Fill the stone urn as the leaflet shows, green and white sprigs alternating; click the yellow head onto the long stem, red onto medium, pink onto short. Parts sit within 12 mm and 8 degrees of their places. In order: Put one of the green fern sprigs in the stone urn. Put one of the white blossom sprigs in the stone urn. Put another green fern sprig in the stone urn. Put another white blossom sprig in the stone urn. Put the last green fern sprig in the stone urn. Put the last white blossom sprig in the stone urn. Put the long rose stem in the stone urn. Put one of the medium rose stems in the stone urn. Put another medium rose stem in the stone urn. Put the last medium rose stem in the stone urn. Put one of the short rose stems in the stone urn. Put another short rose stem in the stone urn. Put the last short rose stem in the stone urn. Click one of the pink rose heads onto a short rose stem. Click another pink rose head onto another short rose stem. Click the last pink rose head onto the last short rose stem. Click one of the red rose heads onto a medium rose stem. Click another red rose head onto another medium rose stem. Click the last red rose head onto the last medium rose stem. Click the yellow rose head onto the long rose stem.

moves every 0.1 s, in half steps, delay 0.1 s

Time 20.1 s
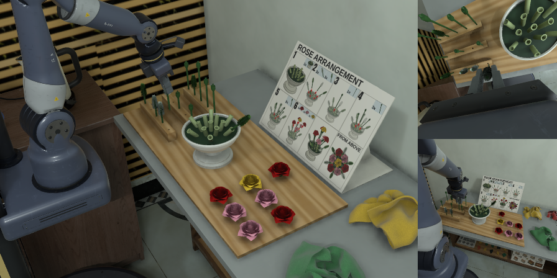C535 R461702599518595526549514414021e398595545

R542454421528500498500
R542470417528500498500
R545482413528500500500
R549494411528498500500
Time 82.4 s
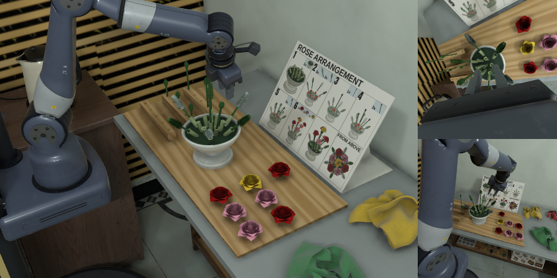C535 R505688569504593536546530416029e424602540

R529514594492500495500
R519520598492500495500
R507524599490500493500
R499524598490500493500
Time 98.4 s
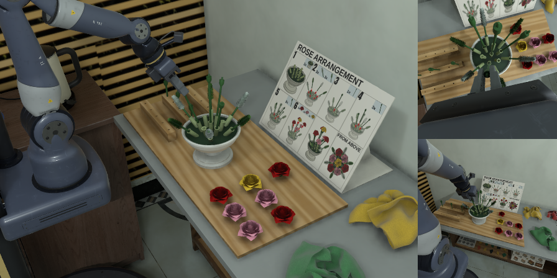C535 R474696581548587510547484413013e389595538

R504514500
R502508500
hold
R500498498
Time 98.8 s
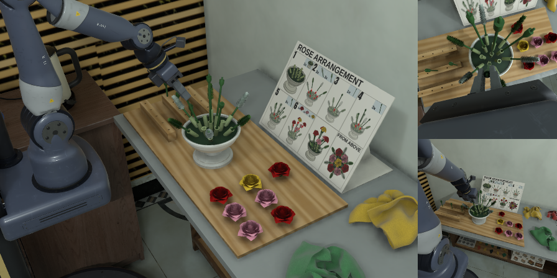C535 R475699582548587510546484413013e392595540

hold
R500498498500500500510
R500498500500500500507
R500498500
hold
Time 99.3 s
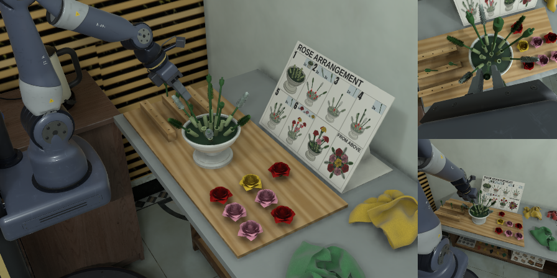C535 R475699581548587510546484413020e392595540

hold
hold
R490474499500500500509
R482448503
R482440521502500502500
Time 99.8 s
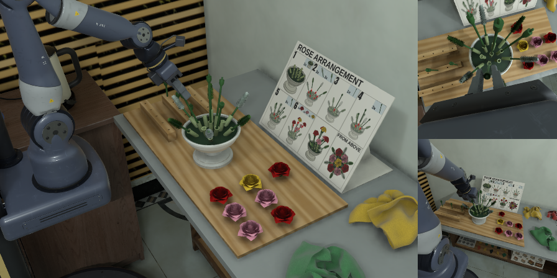C535 R474697582548587510546484413025e390595538

R493452546502500504500
R505478575499500510500
R509508591499500514500
R511536593501500518500
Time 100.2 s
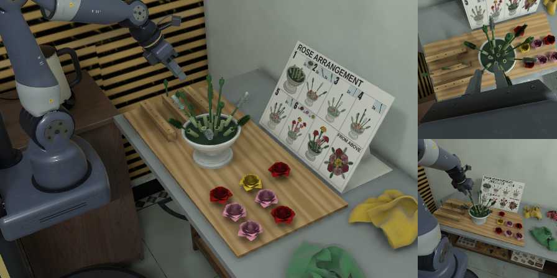C535 R472687589546588510547486413029e389595538

R510558583501500520500
R507576569501500520500
R504586556503500520500
R503592544503500520500
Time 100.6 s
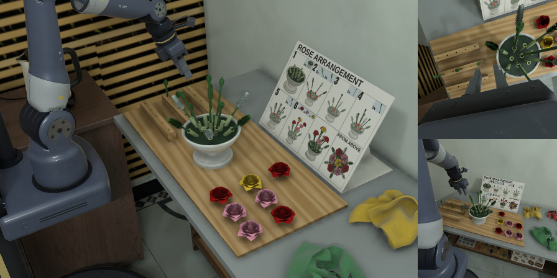C535 R474699610531594509548492413029e405598554

R502590532501500516500
R501574518501500510500
R499552510502498506500
R498534502
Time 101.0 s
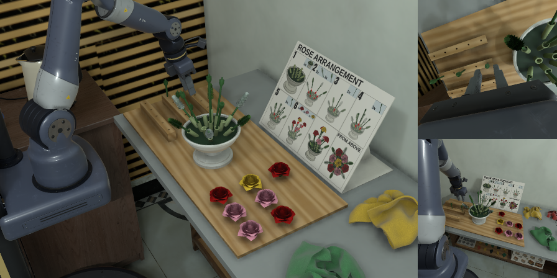C535 R475718618520598509548498412029e418605567

R500524500502500502500
R500516498
R500510498
R498506498
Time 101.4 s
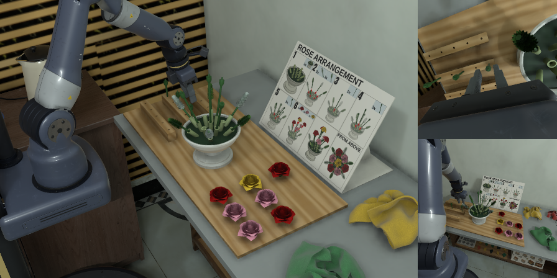C535 R475724618518598510549500413029e421607570

hold
hold
hold
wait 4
R500512498
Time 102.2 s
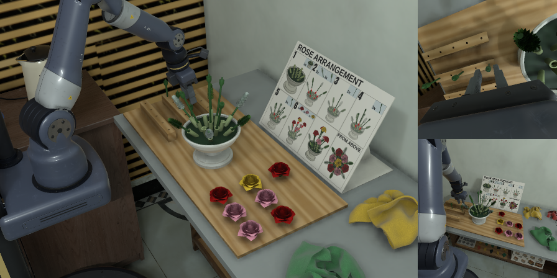C535 R475725618518598510549500413029e422607570

R500526498
R500534498
R498534498
R498526498
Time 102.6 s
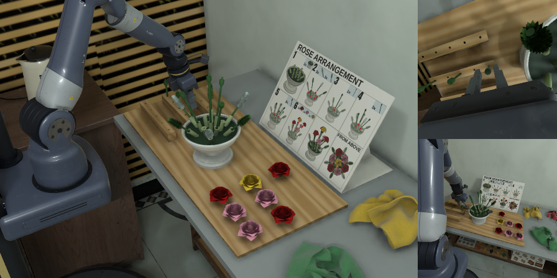C535 R475731618518598510549500413029e424609572

R500516498500500498471
R500508498
R498504498
hold
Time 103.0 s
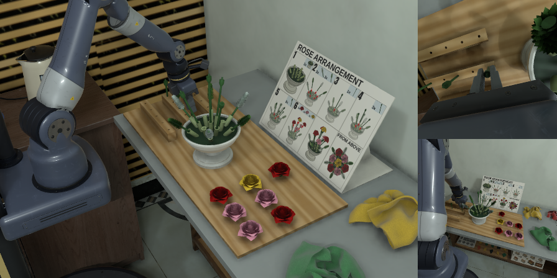C535 R475734618519598510549500413014e426611574

hold
hold
R500500498
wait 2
R500472498
R498442498
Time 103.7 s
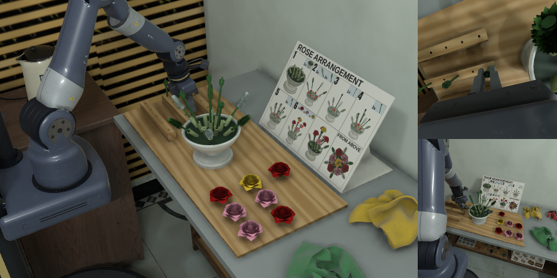C535 R475734618518598510549500413013e426611574

R498424496500500502500
R500418494500500504500
R505410482501500512500
R512408467501500520500
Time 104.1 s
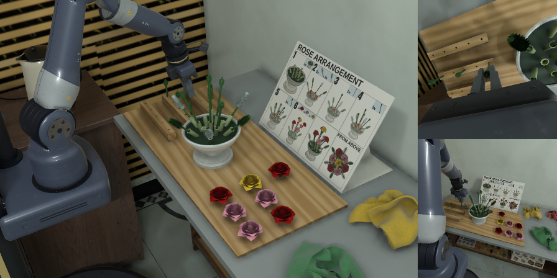C535 R475717617516598510549501413013e419605568

R527414454500500526500
R540424445500500528500
R551434440498500526500
R557440438498500522500
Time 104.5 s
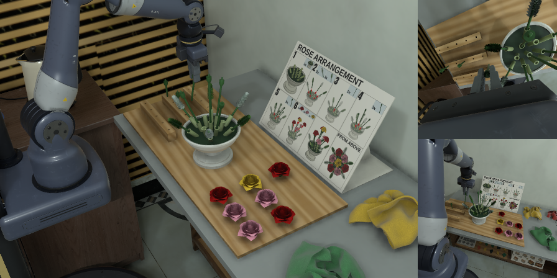C535 R480701609500599511548509413013e419603559

R561448434499500514500
R563454430499500508500
R567466429
R569484431
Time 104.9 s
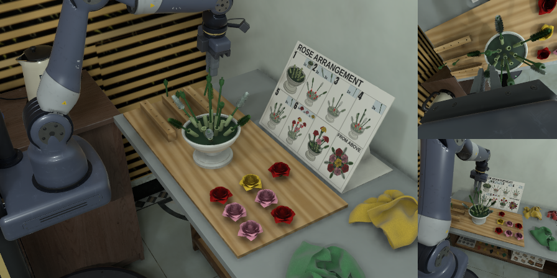C535 R495688593488599511547515413013e427605555

R563514438
R548542453
R526552472
R509548489
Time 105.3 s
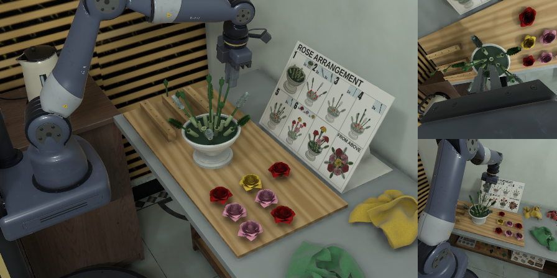C535 R508693582487599510547515413013e436609552

R498536498
R494524500
R494514500
R494510500
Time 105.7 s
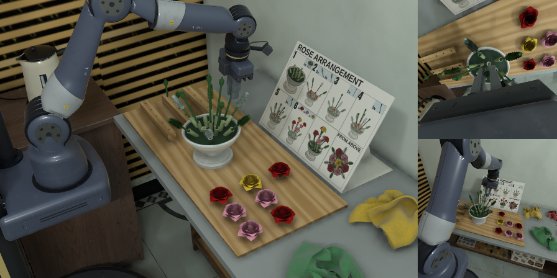C535 R508700581488599510547515413013e439611553

hold
hold
hold
R498506500
R494514500502500500500
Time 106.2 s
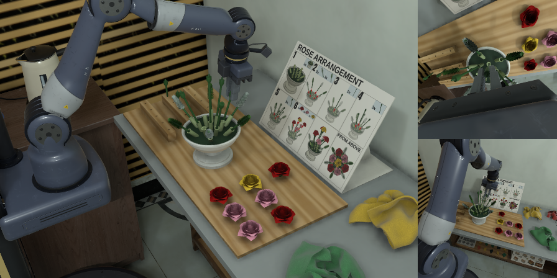C535 R507701581488599510547515413013e439611553

R492522499
R490526499
R490528499
R490528499
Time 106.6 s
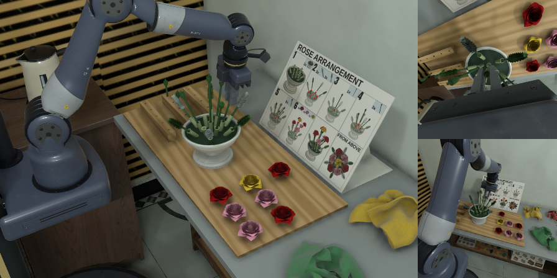C535 R506706581488599511547515413013e440612553

R492520499
R492514497
R496506498
hold
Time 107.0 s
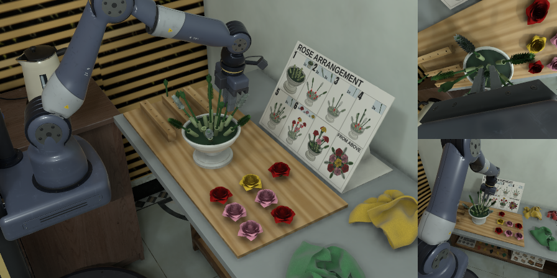C535 R505710581488599511547515413013e440612553

hold
R498504498500500502510
R498502498500500502507
hold
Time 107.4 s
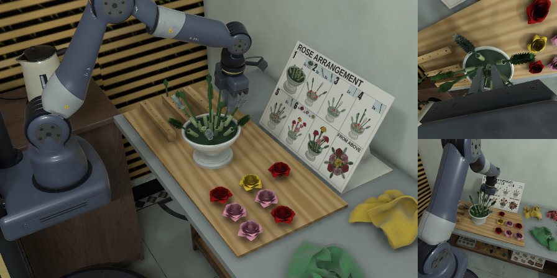C535 R504711581487599511546516413023e440612553

hold
hold
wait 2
R508472499500500498509
R516446501
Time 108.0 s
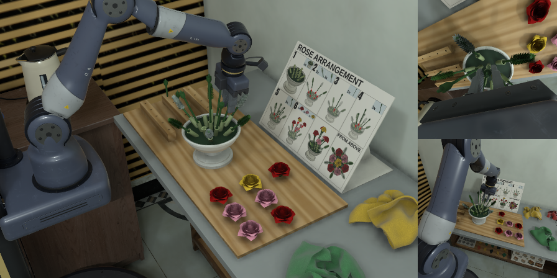C535 R504711581487599511546516413020e440612553

R514424507500500498500
R509414517498500496500
R498408532499500492500
R483416545501500492500
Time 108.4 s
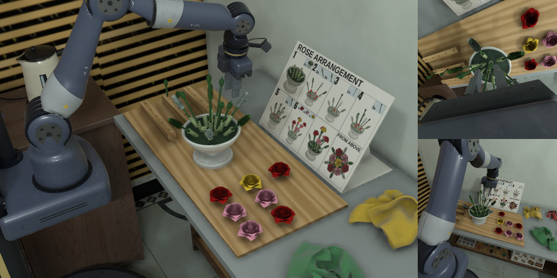C535 R508696583490599511547514413029e437610553

R464438559501500490500
R449464570501500488500
R438492574501500488500
R437512572499500488500
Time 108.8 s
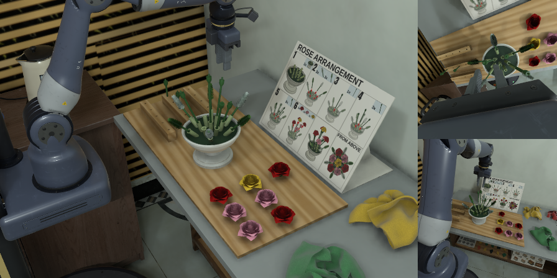C535 R501682596497599511548511413029e427605555

R437528572499500488500
R437536570501500488500
R439542568503500488500
R441546564501500490500
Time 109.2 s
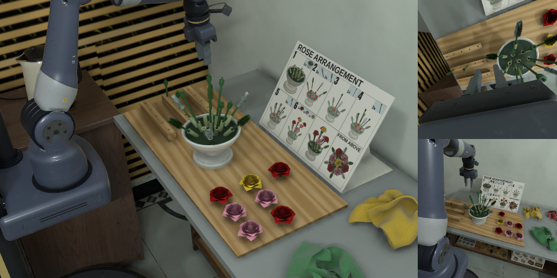C535 R487688612507599510548505413029e418602559

R443552564501500490500
R445556562501500490500
R448560558501500492500
R450564554501500492500
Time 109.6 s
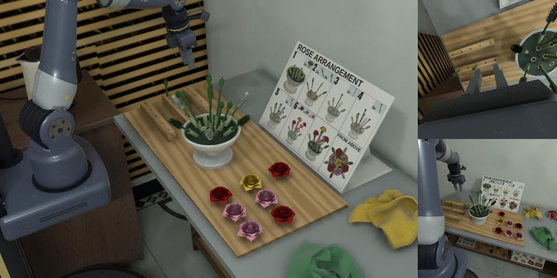C535 R474699627515598510549501413029e414603565

R456570547
R465570538
R478560524
R489546511
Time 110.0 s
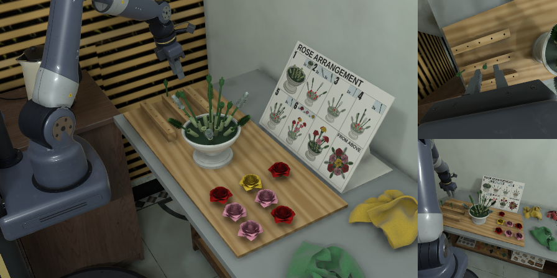C535 R465715637518598509548499413029e415607575

R494532504
R496522500
R500514498
R500510496
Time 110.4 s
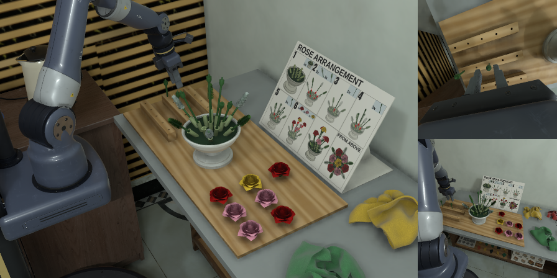C535 R463723639518598510549499413029e417610580

hold
hold
hold
R500514498
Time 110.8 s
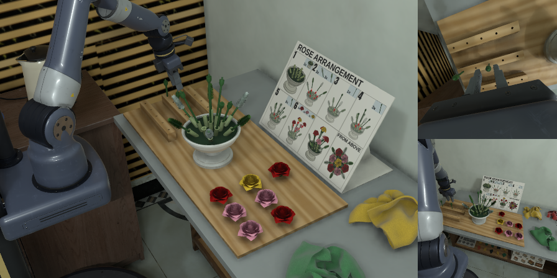C535 R463724639518598510549500413029e417610580

R500532496
R500540496
R500540498
R498530498
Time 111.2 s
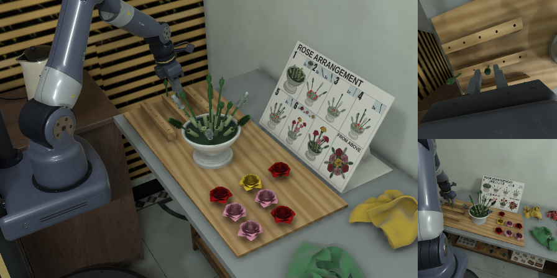C535 R463731639518598509549499413029e419613583

R498518498502500500471
R500508498
R500504496
hold
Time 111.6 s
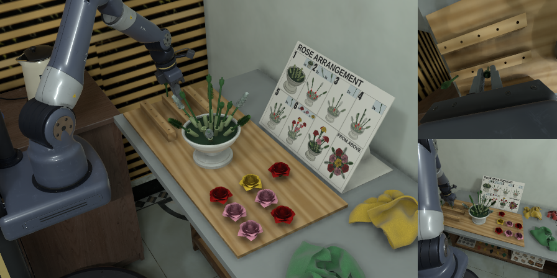C535 R463735639518598510549500413015e421615585

hold
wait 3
R500472498
R498442498
R498422496
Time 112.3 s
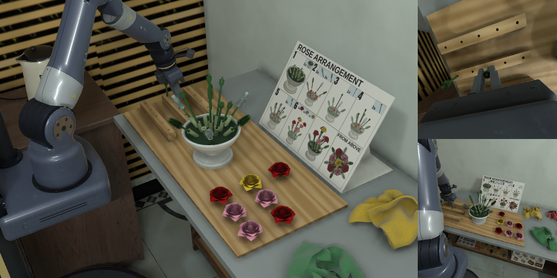C535 R463733639518598510549500413013e420614584

R499416492
R504410478502500498500
R511404461504500496500
R522412443506500496500
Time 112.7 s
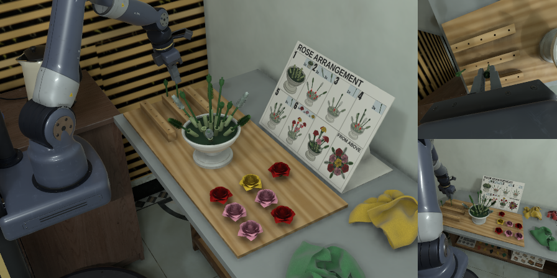C535 R463715637519598511549501413013e414606575

R533424434508500495500
R540432425508500495500
R538440417508500495500
R537450412509500493500
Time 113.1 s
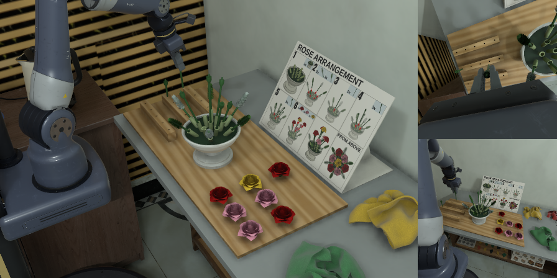C535 R470698624522596517549504413013e408599559

R533456410511500493500
R525460406511500493500
R519464401509500493500
R514470397508502495500
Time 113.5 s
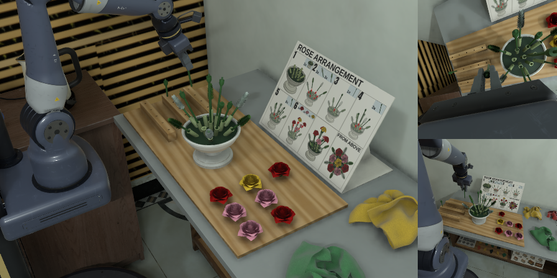C535 R477688604527593525549509414013e399596545

R510478396508502495500
R506494396508500495500
R503510400506500494500
R506538414504500494500
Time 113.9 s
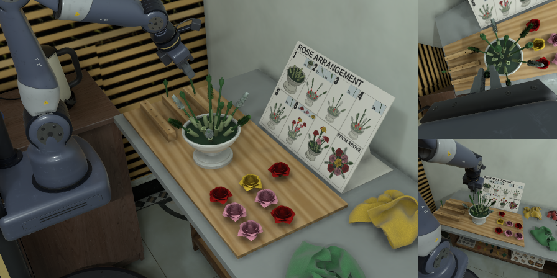C535 R479683581531589532550513414013e388595538

R511560437504500496500
R513564463
R513554485
R510540499500500500500
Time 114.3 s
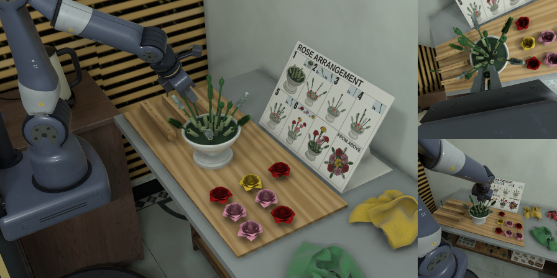C535 R481694567534587535550515415013e392595538

R508528503
R504516502
R502510502
hold
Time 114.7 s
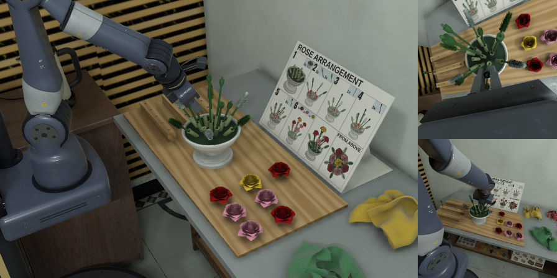C535 R483700567534587535550515415013e398595539

R500502500
hold
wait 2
R500502500
R504508500
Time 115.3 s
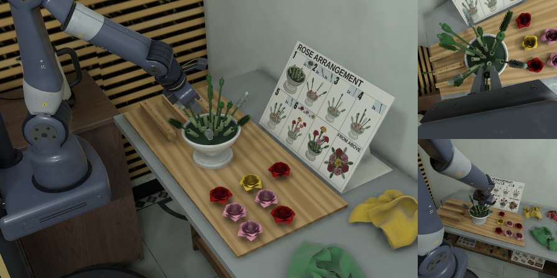C535 R483701567534587535550515415013e399595539

R504516504
R504524506
R505528508
R505528508
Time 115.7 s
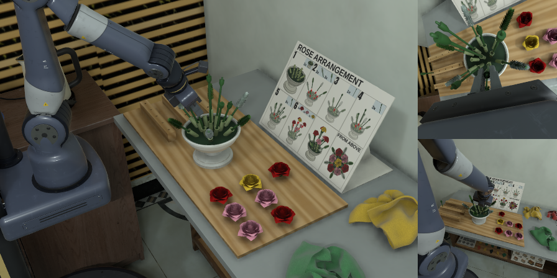C535 R484705568534587535550515415013e402596540

R504522506
R502516502
hold
hold
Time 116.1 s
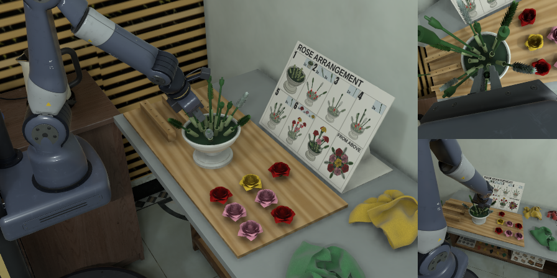C535 R485710570534587535550515415013e407597541

hold
R500498500500500500510
R498498500500500500507
hold
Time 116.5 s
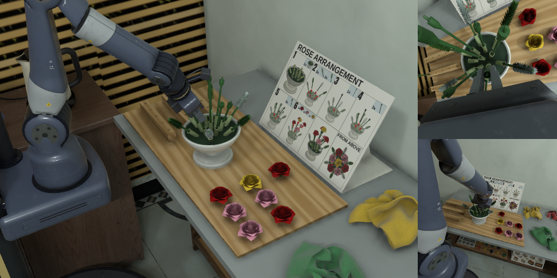C535 R485710570534587535550515415020e408597541

R500498498
hold
hold
hold
R493472489500500500509
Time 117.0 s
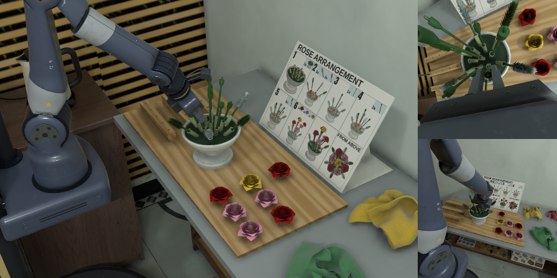C535 R485710570534587535550515415020e407597540

R487442483
R481420491498500502500
R477408506496500504500
R472404524494500504500
